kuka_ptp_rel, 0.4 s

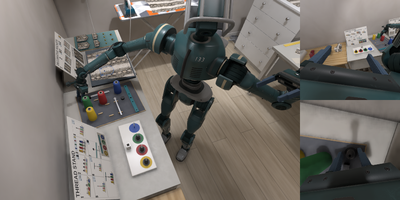R joints 32 59 -35 53 -108 55 -12, 497 -593 35, 34 -3 -94, -11 -99 0, 46. L joints 138 127 -60 125 -40 94 -32, 172 386 550, 78 -54 -33, -63 -68 -38, 110. Torso joints 497. Base. Camera 830 314 1080, -48 -38 -79, -63 77 1

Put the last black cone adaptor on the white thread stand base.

R: PTP_REL {A1 0.07, A2 -0.09, A3 -0.03, A4 -0.15, A5 0.03, A6 0.03, A7 -0.17}
R: GRIP(4.8)
